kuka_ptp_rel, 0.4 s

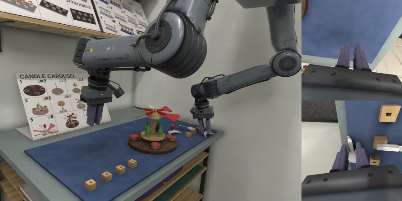R joints -21 6 -14 92 35 -83 61, 222 -269 885, -21 -15 -97, 96 16 -23, 22. L joints -1 16 -3 94 -60 -73 66, 419 254 990, 17 0 -98, 0 100 0, 15. Torso joints 718. Base. Camera -136 644 1203, 61 -77 -19, -77 -63 7

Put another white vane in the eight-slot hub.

R: PTP_REL {A1 0.05, A2 -0.18, A3 0.15, A4 -0.27, A5 -0.15, A6 0.18, A7 -0.05}
R: GRIP(0.0)
